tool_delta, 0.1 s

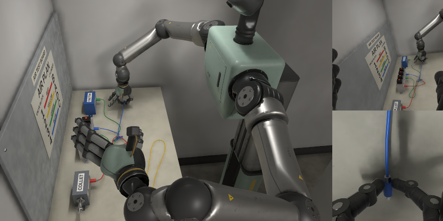R -202 1017 1315, -3 98 19, -100 -2 -7, 8, tips 0 -13 144, 23 85 142, 0 12 146, -23 89 140. L -110 455 470, -42 10 90, 87 34 36, 126, tips 0 76 145, 23 -74 147, 0 -74 147, -23 -74 147. Base. Camera 1939, 3 63 78, 100 -5 0

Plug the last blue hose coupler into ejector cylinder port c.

R501511483494500475492t500515493i500504497m500479490r500496502 L500500500500500500500 B500500500
